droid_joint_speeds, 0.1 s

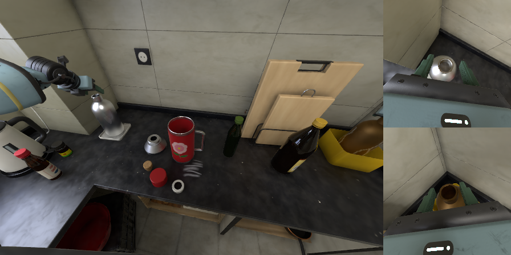R joints 83 62 -38 58 31 -55 -138, 624 -763 251, 56 -62 -55, -73 -68 1, 58. L joints 124 53 -99 63 -102 48 26, 736 502 275, 70 11 -71, 17 -99 0, 63. Torso joints 418. Base. Head 3 43. Camera 191 4 570, 73 3 -68, 5 -100 0

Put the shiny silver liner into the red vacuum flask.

[0.05, 0.12, 0.03, 0.26, 0.05, -0.24, 0.00, 0.47, -0.14, -0.01, -0.01, -0.02, -0.05, -0.14, 0.05, 0.42, 0.000, 0.000, 0.000, 0.00, 0.00, 0.00]
